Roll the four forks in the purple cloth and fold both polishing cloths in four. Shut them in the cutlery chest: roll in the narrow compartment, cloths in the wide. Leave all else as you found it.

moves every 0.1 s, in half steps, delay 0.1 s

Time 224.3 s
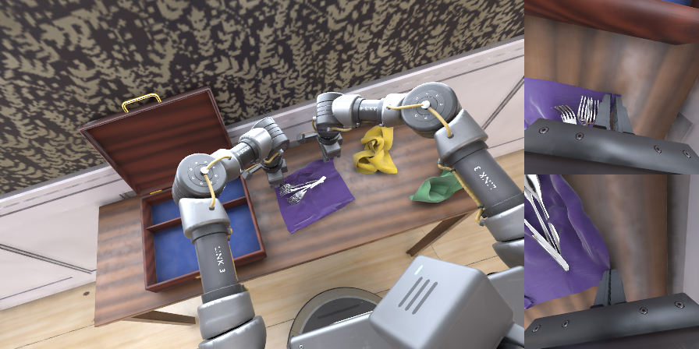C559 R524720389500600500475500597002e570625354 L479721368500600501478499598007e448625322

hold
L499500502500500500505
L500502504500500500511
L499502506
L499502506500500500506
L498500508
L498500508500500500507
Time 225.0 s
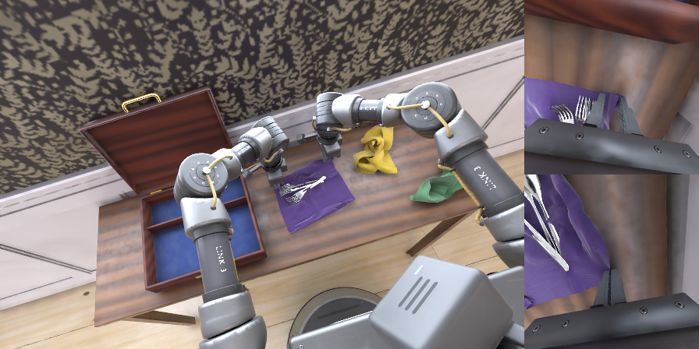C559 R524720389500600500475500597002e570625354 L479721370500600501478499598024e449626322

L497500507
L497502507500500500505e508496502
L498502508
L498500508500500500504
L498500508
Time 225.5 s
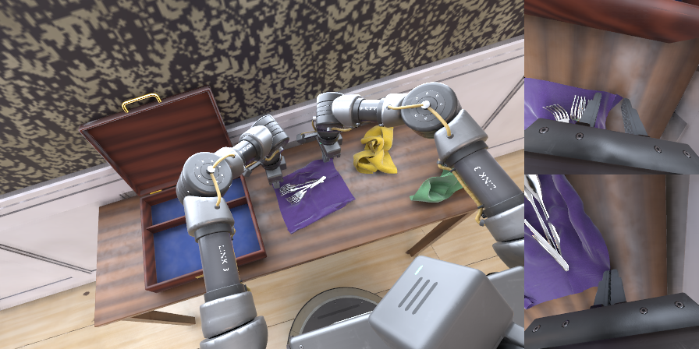C559 R524720389500600500475500597002e570625354 L479721372500600500478500598040e451626323

L497502505500500500503
L497502505
hold
hold
L499500502
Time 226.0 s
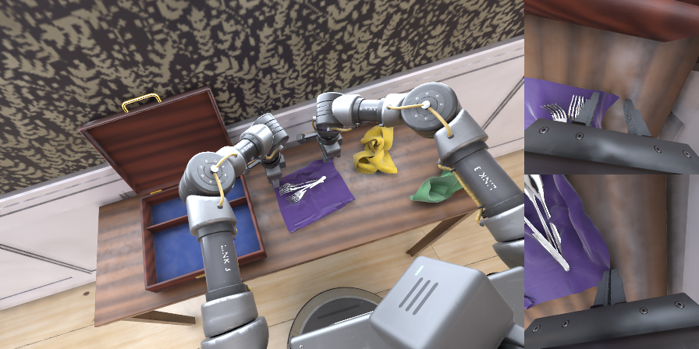C559 R524720389500600500475500597002e570625354 L478721373500600500478500598043e452626323

hold
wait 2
L500476500
L503454499
L506444496
L512450488500500500497
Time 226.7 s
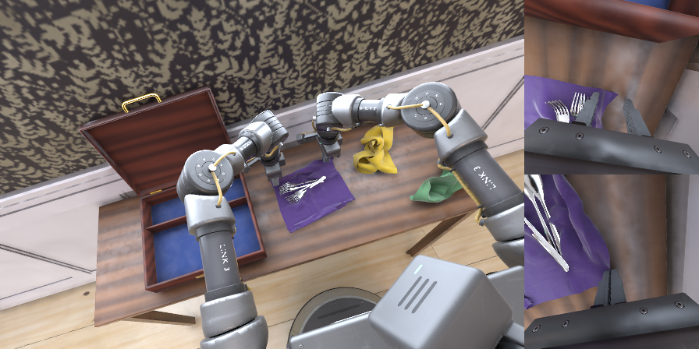C559 R524720389500600500475500597002e570625354 L478716373500600501478500598043e451621322

L520456481
L528462474
L535466473
L538470472
L543474470
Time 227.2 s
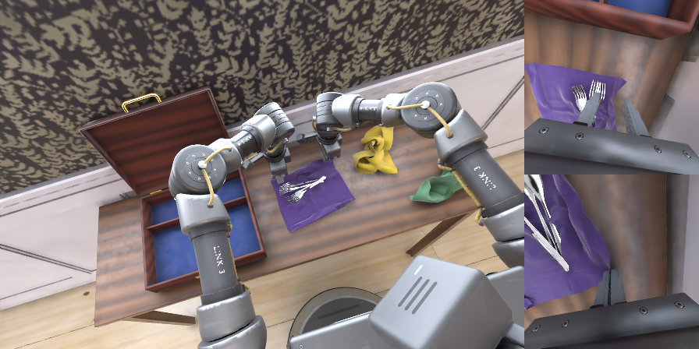C559 R524720389500600500475500597002e570625354 L485705368500600501478499598040e451614320

L550478471500498500500
L555480469500496500500e524480500
L559480470500496500500
L554484475498496499500
L543488479
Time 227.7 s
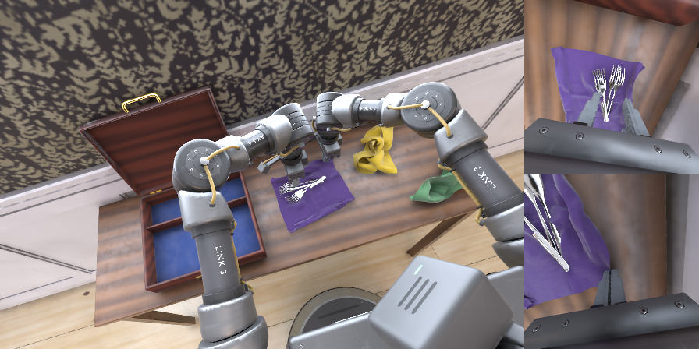C559 R524720389500600500475500597002e570625354 L498700361500600501476499597040e456610320

L526494488500498500500
hold
hold
hold
R500500500497500510500 L503504504498492499496
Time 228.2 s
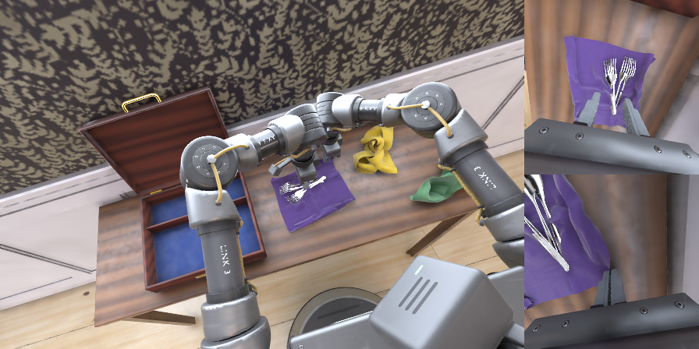C559 R524720389500600500475500597002e570625354 L502699359500600501475499597040e458610321

R500500500495500520500 L507510508498484499491
R502498501492500530500 L511514510500478500500
R502498501491500533500 L513516511500476500496
R500496500492500536500 L512518512500474500500
R499496497491500533500 L512520512500474500500e522512506
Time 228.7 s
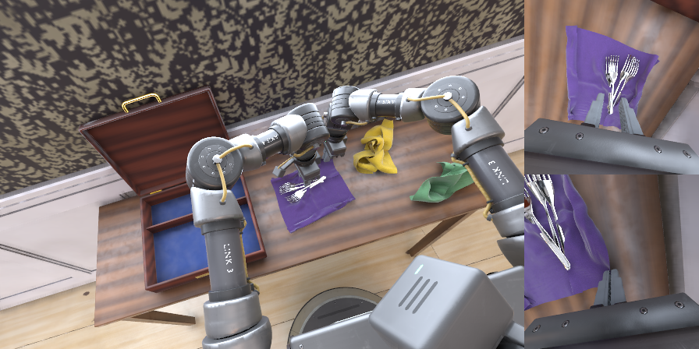C559 R524720389480598495475500597002e587628358 L504702361500600500460500592027e461614322

R500496500494500526500 L515522511502480501500e524508505
R502498501496500518500 L515524510502488501500
L519536507500494500500
L520546505
L520552505
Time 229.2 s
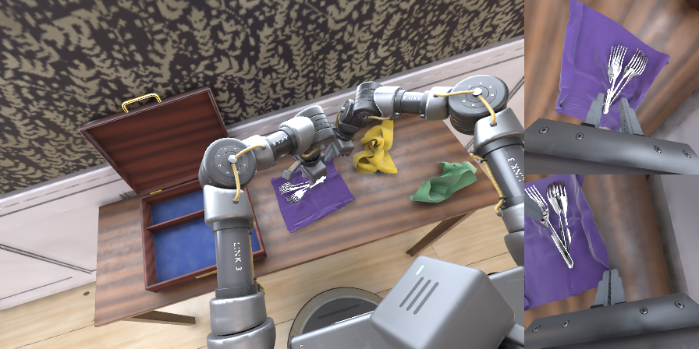C559 R524720389464593491475500597002e597631360 L508709363500600500448500586027e467619324

L516550503
L511538501
L504524502
L500514500
L500510500
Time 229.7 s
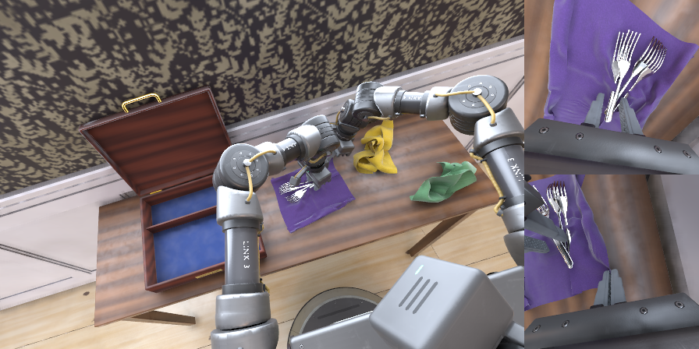C559 R524720389464593491475500597002e597631360 L511719364500600500448500586027e469626326

hold
hold
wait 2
L500500500500500500493
hold
hold
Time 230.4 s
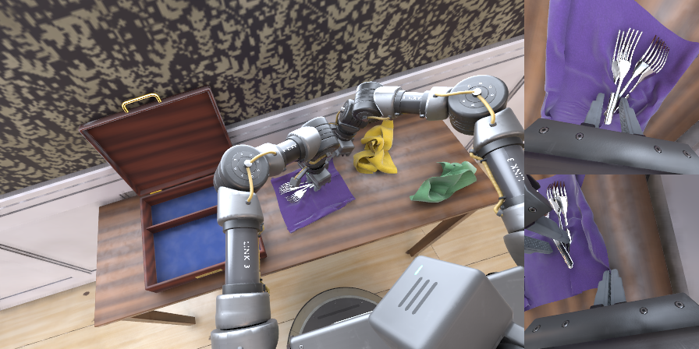C559 R524720389464593491475500597002e597631360 L511720364500600500448500586026e470626326

hold
L499500497500500500495
hold
hold
L500500500
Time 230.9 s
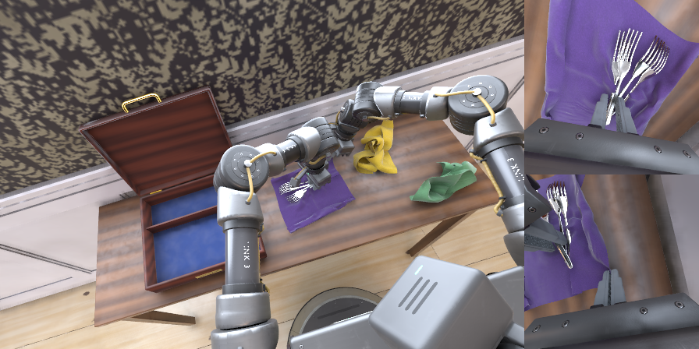C559 R524720389464593491475500597002e597631360 L511720364500600500448500586015e469626326

L500500500500500500495
hold
hold
hold
hold
hold
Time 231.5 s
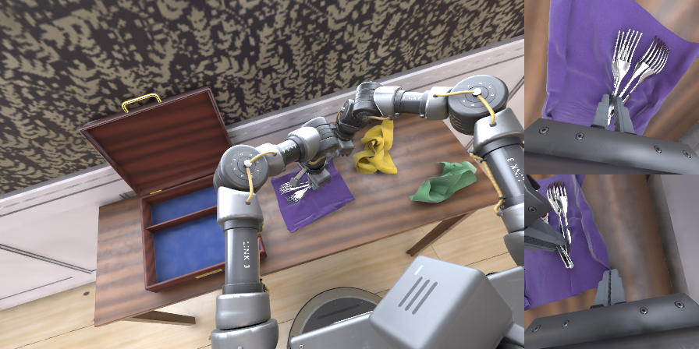C559 R524720389464593491475500597002e597631360 L511720364500600500448500586010e469626326

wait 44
L500500500500500500497
hold
hold
L501500498
hold
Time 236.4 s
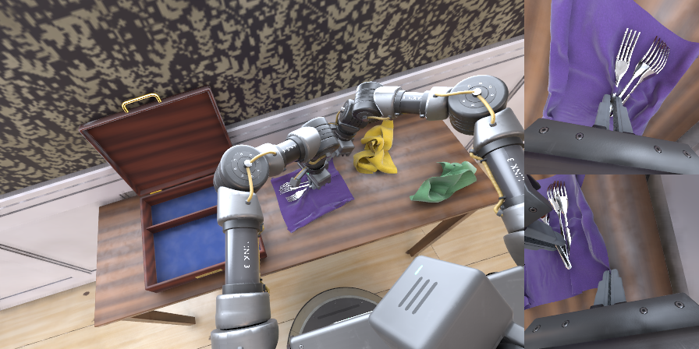C559 R524720389464593491475500597002e597631360 L511720364500600500448500586007e469626326

hold
hold
hold
hold
hold
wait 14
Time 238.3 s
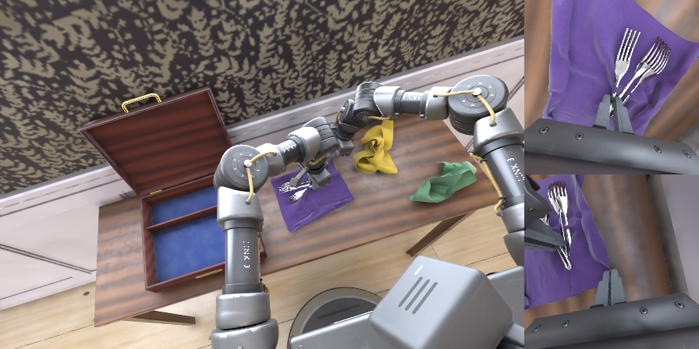C559 R524720389464593491475500597002e597631360 L511720364500600500448500586007e469626326

hold
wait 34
L498496499
L498492499
L497486496
L497484496
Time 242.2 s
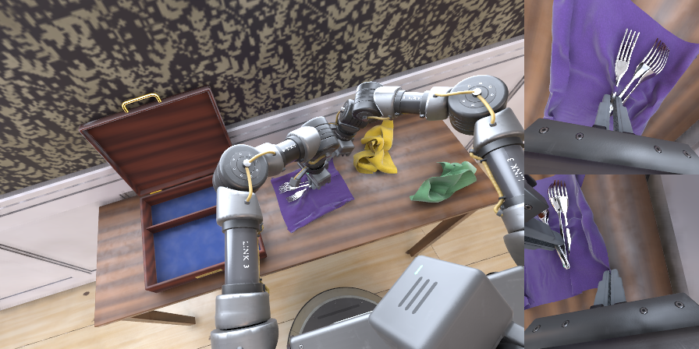C559 R524720389464593491475500597002e597631360 L511719364500600500449500586007e469625325

L496484498
L498484499
L499486497
L499488497
hold
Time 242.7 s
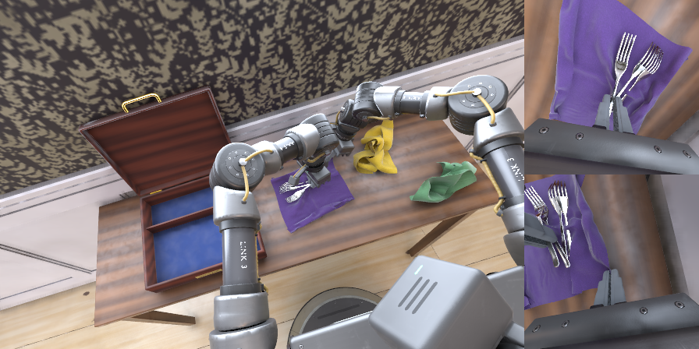C559 R524720389464593491475500597002e597631360 L510715363500600500448500586007e468623325

hold
hold
hold
hold
hold
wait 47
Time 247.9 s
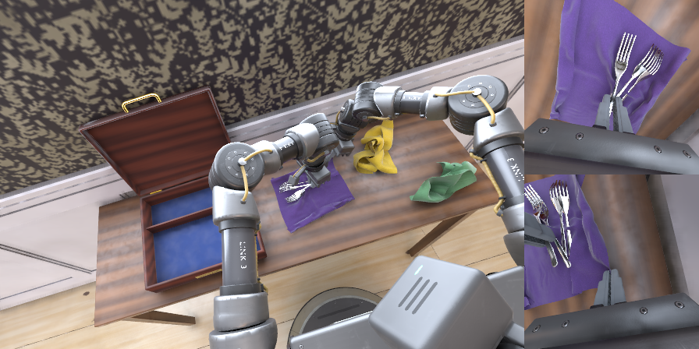C559 R524720389464593491475500597002e597631360 L510715363500600500448500586007e468623325

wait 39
L501494498
L503488495500502500500
L504486491500504500500
L507488490500504500500
L511494487500506500500
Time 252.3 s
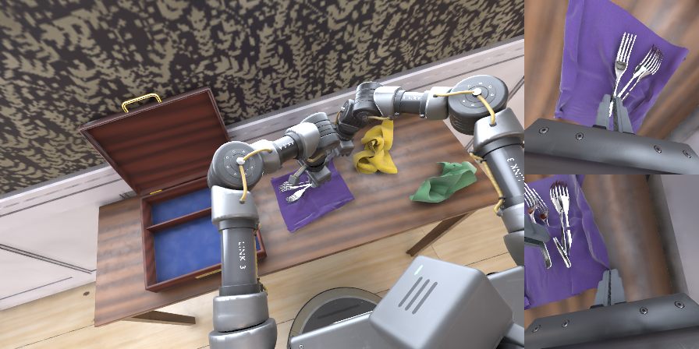C559 R524720389464593491475500597002e597631360 L511713362500600500450500587007e467621325

L517498484500508500500
L521502479500510500500
L523504475500510500500
L520508476500510500500e509496500
L516510481
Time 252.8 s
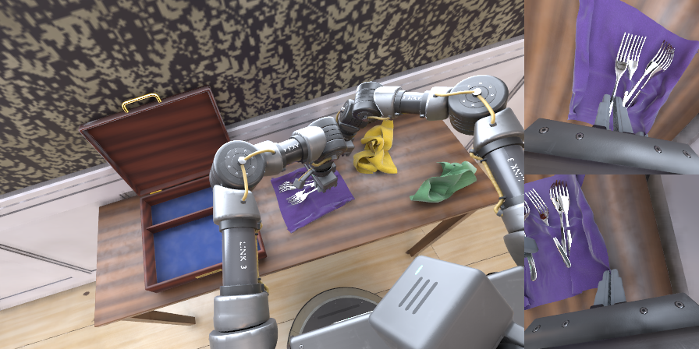C559 R524720389464593491475500597002e597631360 L516713357500600501457499590007e469621325

L511514487500504500500
L507518490
L503522493
L500522496
L499518497
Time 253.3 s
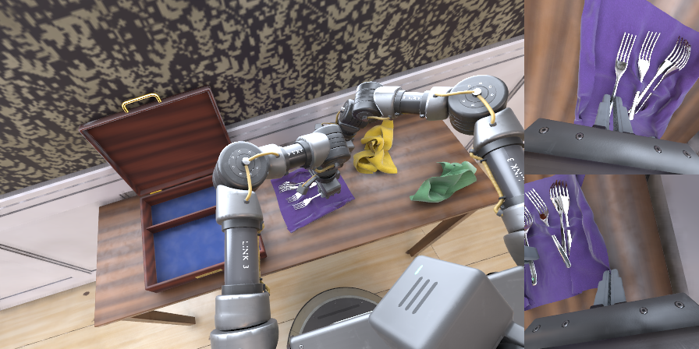C559 R524720389464593491475500597002e597631360 L518718354500600501459499591007e470623325

L501514498
L500510500
L500508500
L500506500
hold
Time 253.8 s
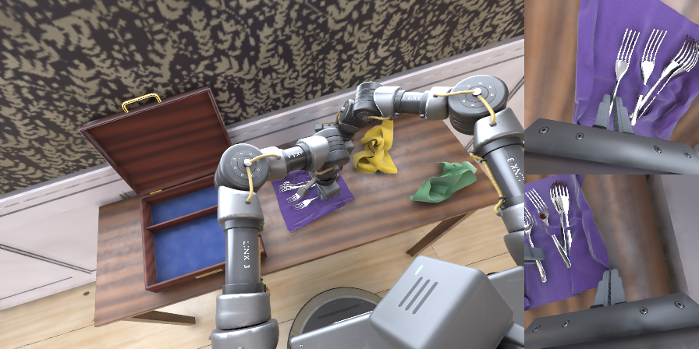C559 R524720389464593491475500597002e597631360 L518721354500600500459500591007e470625326

L500500500
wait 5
L500500500500500500505
hold
hold
hold
L501500498500500500509
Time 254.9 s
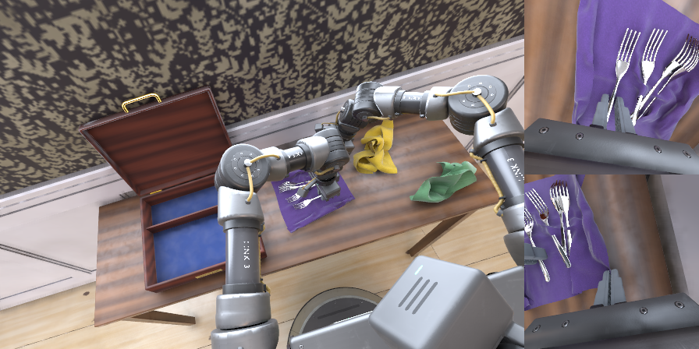C559 R524720389464593491475500597002e597631360 L518721354500600501459500591012e470626326

L501498498
L500496500
L500488500
L498476499
L498466499
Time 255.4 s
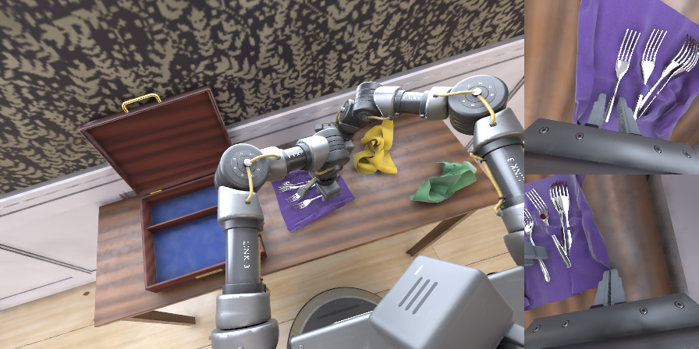C559 R524720389464593491475500597002e597631360 L518719354500600501459500591021e470624325

L500460500500500500503
L494466504500498500500
L486472511500496500500
L473478520500492500500
L461480526500490500500
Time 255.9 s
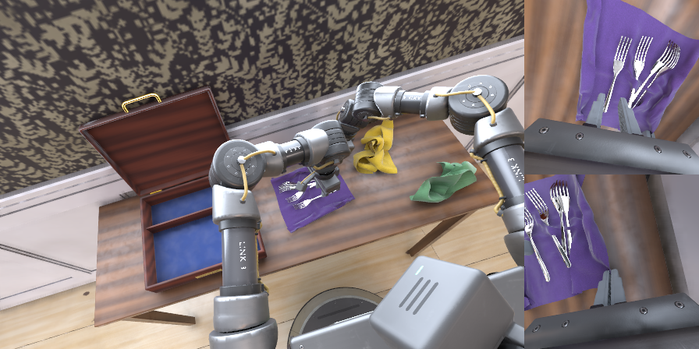C559 R524720389464593491475500597002e597631360 L516711356500600501457499590024e467619324

L458484528500490500500
L464488525500490500500
L476492517
hold
hold
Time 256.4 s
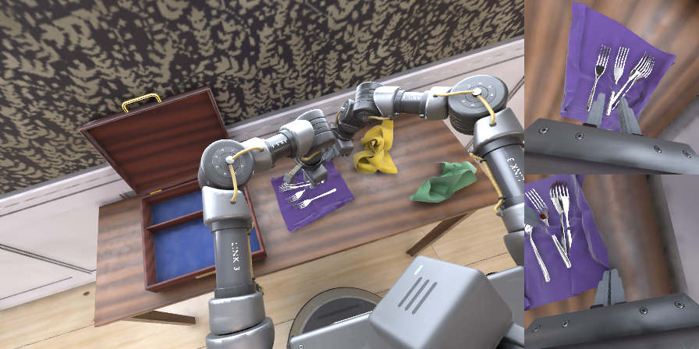C559 R524720389464593491475500597002e597631360 L508708361500600501451500587024e463618324

hold
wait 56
L496500498
L482502491
L466506484500500500503e463494493
L451508477
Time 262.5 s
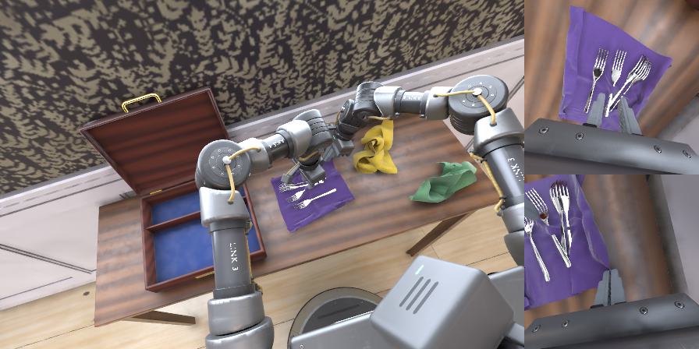C559 R525720389464593491475500597002e597631360 L504708360500600501451499587024e460617323

L447510472
L454514476
L467518482
L482532491
L493542497
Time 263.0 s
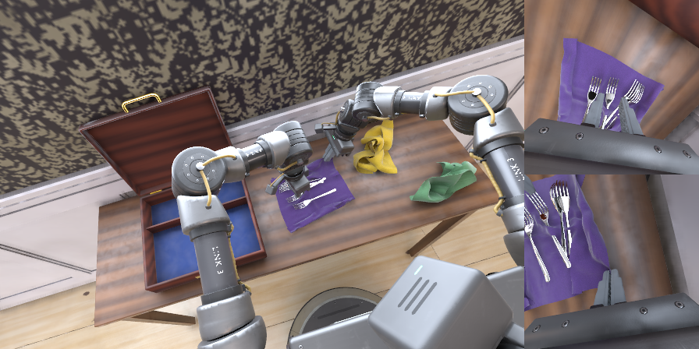C559 R524720389464593491475500597002e596631360 L495713355500600501451499587027e449619321

L500540500
L500528500
L500518500
L500512500
L500510500
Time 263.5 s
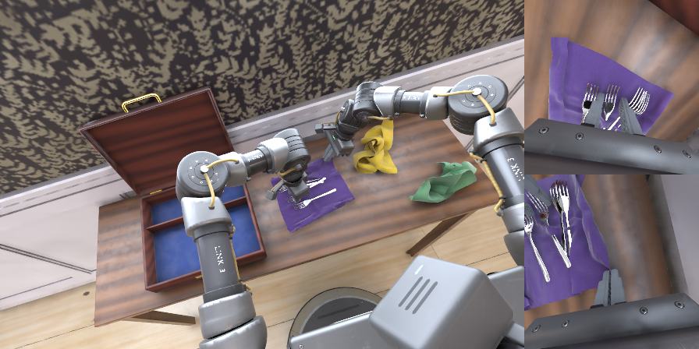C559 R524720389464593491475500597002e597631360 L494720355500600501451499587027e450624322

L500508500
hold
hold
L501500498500500500497
L501500498500500500496
L500500500500500500509
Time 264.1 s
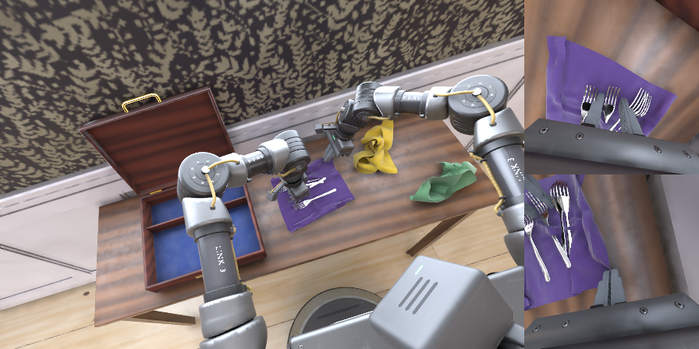C559 R524720389464593491475500597002e597631360 L494721355500600501451499587024e450625322

hold
hold
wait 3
L501500498500500500494
hold
hold
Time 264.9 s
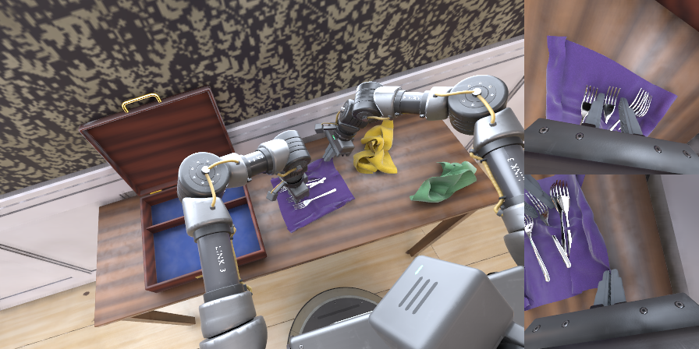C559 R524720389464593491475500597002e597631360 L494721355500600501451499587020e450625322

L501500498500500500495
hold
hold
L500498500500500500490
L500498500500500500490
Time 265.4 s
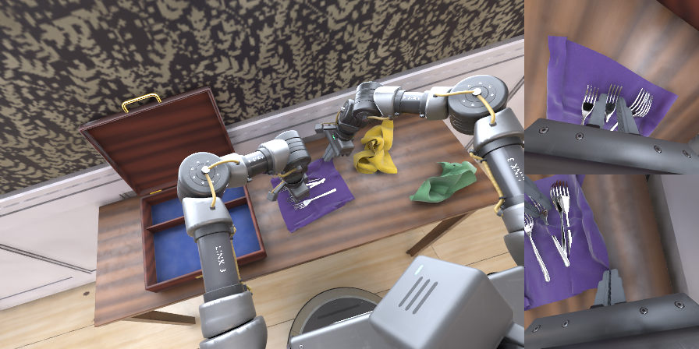C559 R524720389464593491475500597002e597631360 L495721354500600501451499587019e450625322

L500500500500500500490
hold
hold
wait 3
L496496498
L493494497
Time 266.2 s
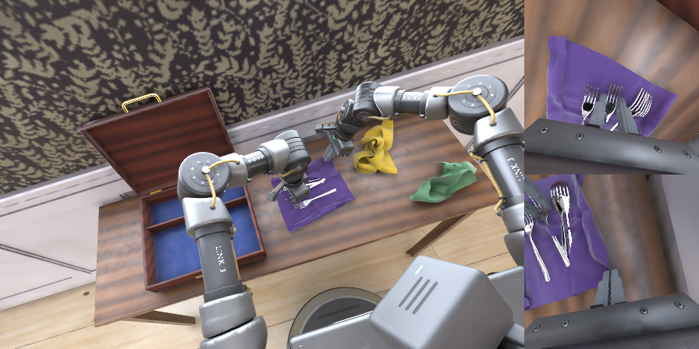C559 R524720389464593491475500597002e597631360 L495721354500600501451499587019e449625322

L489496495
L488498492
L486498491e489490495
L485498490
L485498490
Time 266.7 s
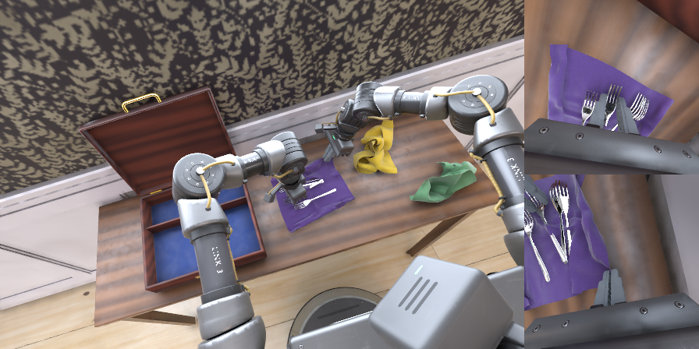C559 R524720389464593491475500597002e597631360 L492720353500600501451499587019e446624321

L482498491
L484498492
L484498492
L488500492
L492500494
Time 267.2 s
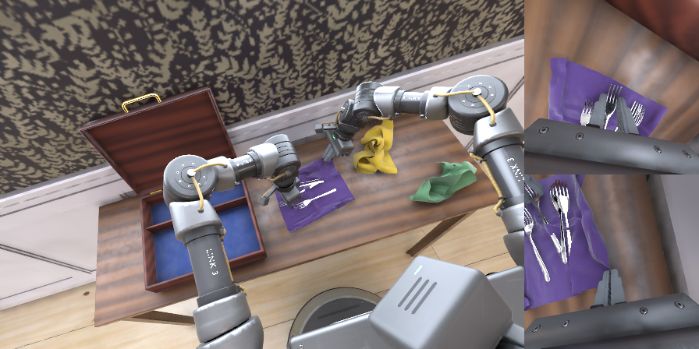C559 R524720389464593491475500597002e597631360 L488720351500600501451499587019e442623319

L495500496
hold
hold
hold
hold
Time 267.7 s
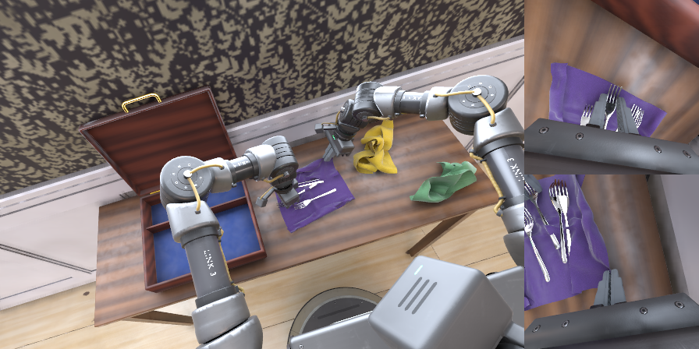C559 R524720389464593491475500597002e597631360 L487720350500600501451499587019e442623319

hold
hold
hold
hold
hold
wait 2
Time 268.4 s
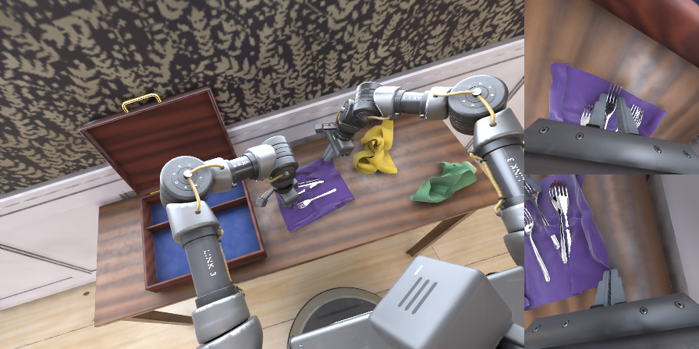C559 R524720389464593491475500597002e597631360 L487720350500600501451499587019e442623319

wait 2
L493500497
L486500493
L478498490
L477498487
L474498485
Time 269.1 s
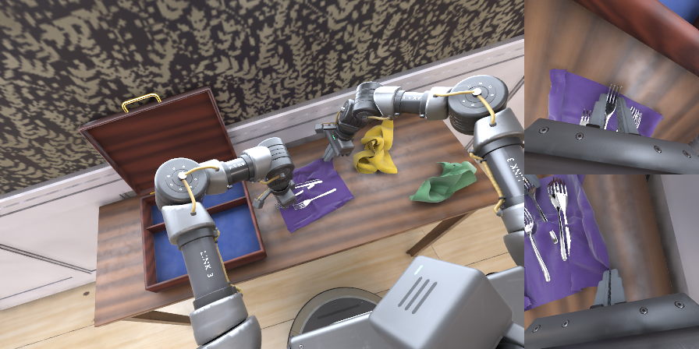C559 R524720389464593491475500597002e597631360 L483720348500600501451499587019e438623318

L474500485
L474500485
L474500485
L477498487
L481498489
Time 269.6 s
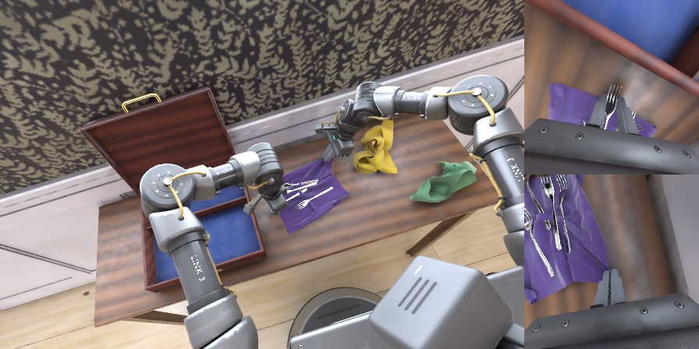C559 R524720389464593491475500597002e597631360 L477720345500600501451499587019e432623315

L486498491
L490498493
L495492496
L499486497
L503478499
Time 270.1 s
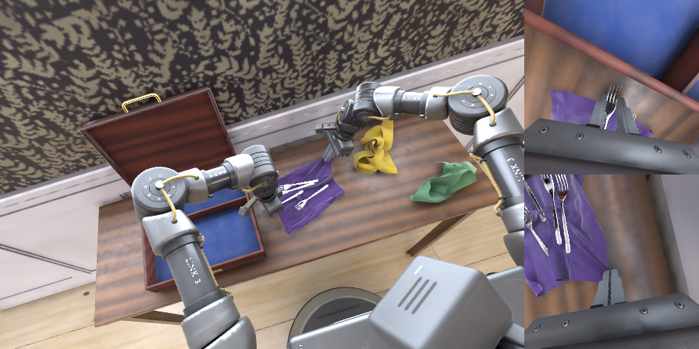C559 R524720389464593491475500597002e597631360 L475719343500600501451499587019e429622313

L504472497
L505472498
L507476499e507478499
L519484502500502500500
L534490503500506500500
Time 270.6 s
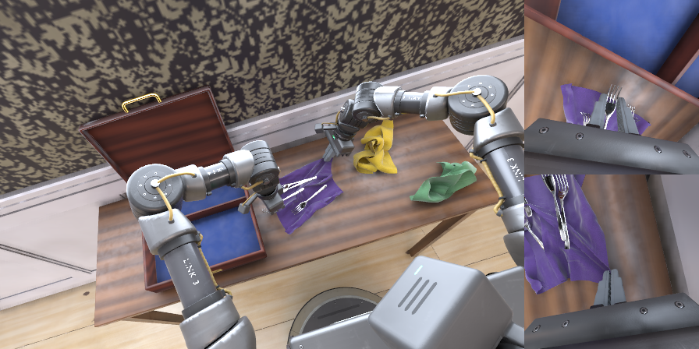C559 R524720389464593491475500597002e597631360 L477713343500600501451499587019e431617313

L550494506500512500500
L562494510500516500500
L565496509500514500500
L560498509501510498500
L549502508
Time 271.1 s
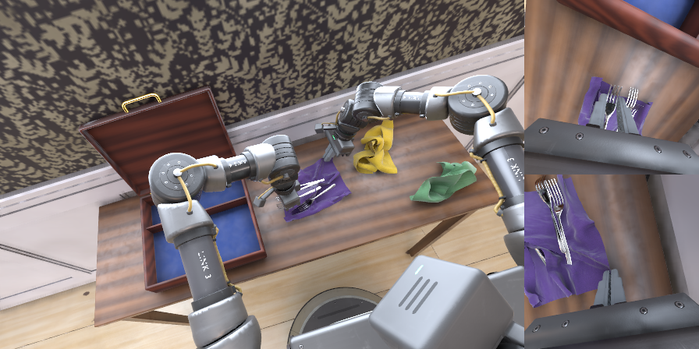C559 R525720389464593491475500597002e596631360 L491712345500600501460499592019e443617318

L537506507
L529510505
L526514506e529504509
L522514506e527504508
L516512503e517508506
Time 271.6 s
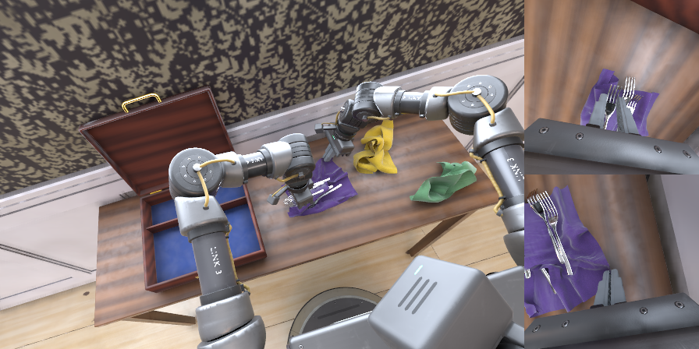C559 R524720389464593491475500597002e596631360 L499714347500600501461499592019e450619321

L511506501
hold
hold
hold
R500500500499500502510 L500500500
R500500500499500502507
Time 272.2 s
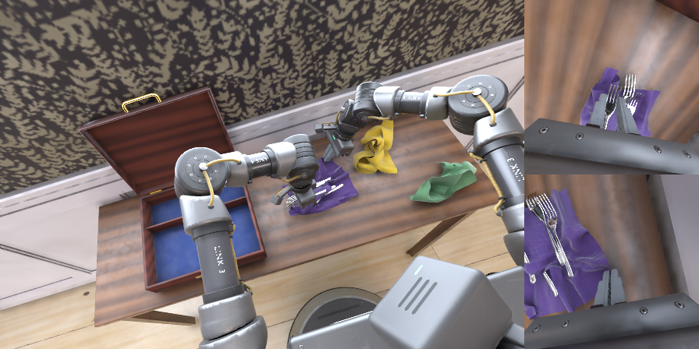C559 R524720389464593491475500597002e597631360 L500715347500600501461499592019e451620321

hold
hold
hold
hold
hold
